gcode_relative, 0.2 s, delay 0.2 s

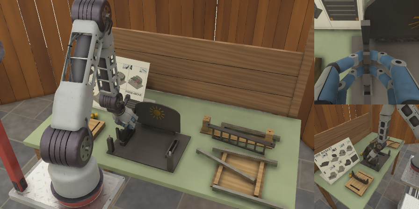R 695 51 83, 50 0 -87, -2 -100 -1, 5, tips 19 -10 146, 18 10 146, -18 10 146, -18 -11 146. Base. Camera -337 -549 1057, 74 32 -59, 38 -93 -4

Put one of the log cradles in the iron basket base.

G91 G1 X-0.7 Y0.1 Z-4.8 A0.1 B0.1 C-0.1 S0.0
